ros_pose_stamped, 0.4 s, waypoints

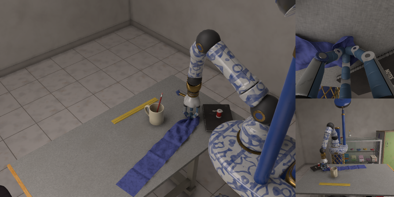R 475 -75 26, 0 0 -100, -35 -94 0, 0, tips 0 -7 148, 8 5 148, -4 6 147. Camera -322 909 1191, 58 -50 -64, -66 -75 -1
pose: {position: {x: 0.4752, y: -0.0755, z: 0.0258}, orientation: {x: 0.984, y: -0.177, z: -0.001, w: 0.000}}
gripper: {position: 0.0000}
thumb: {thumb_x: 0.0000, thumb_y: -0.0065, thumb_z: 0.1476}
index: {index_x: 0.0081, index_y: 0.0049, index_z: 0.1478}
middle: {middle_x: -0.0040, middle_y: 0.0062, middle_z: 0.1472}

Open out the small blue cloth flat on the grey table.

pose: {position: {x: 0.4755, y: -0.0725, z: 0.0421}, orientation: {x: 0.984, y: -0.177, z: 0.004, w: 0.001}}
gripper: {position: 0.0421}
thumb: {thumb_x: 0.0000, thumb_y: 0.0234, thumb_z: 0.1261}
index: {index_x: -0.0270, index_y: -0.0157, index_z: 0.1159}
middle: {middle_x: 0.0281, middle_y: -0.0163, middle_z: 0.1148}
